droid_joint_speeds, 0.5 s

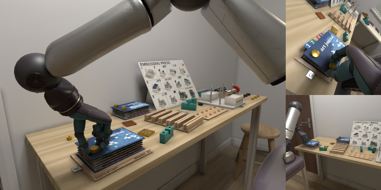R joints -17 47 34 80 -50 92 148, 501 222 65, 0 0 -100, 7 -100 0, 21, tips 16 29 124, 24 64 126, 6 65 126, -10 43 56, -22 42 51. Torso joints 585. Base. Camera 83 433 298, 71 -67 -21, -69 -72 -3

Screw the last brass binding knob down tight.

[0.28, -0.36, 0.19, 0.70, -0.62, -0.88, -0.91, 0.67, -0.002, -0.008, 0.000, 0.000, 0.010, 0.000, 0.000, 0.010, -0.001, 0.001, -0.004, 0.015, -0.001, -0.003, 0.010, 0.000, 0.000, 0.000, 0.000]
